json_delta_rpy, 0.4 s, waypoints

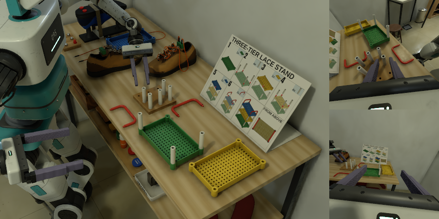R 283 -387 285, 86 48 -16, 49 -87 1, 128. L 409 184 99, 19 -75 -63, -97 -25 0, 38. Camera 577 -1042 979, -5 77 -64, 100 5 -1

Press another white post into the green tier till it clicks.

{"right": {"position": {"x": -0.2, "y": 0.3, "z": 0.1}, "rotation": {"roll": 0.0, "pitch": 0.0, "yaw": -0.5}}, "left": {"position": {"x": 5.9, "y": -17.9, "z": -20.6}, "rotation": {"roll": -0.2, "pitch": -0.5, "yaw": -0.2}}}
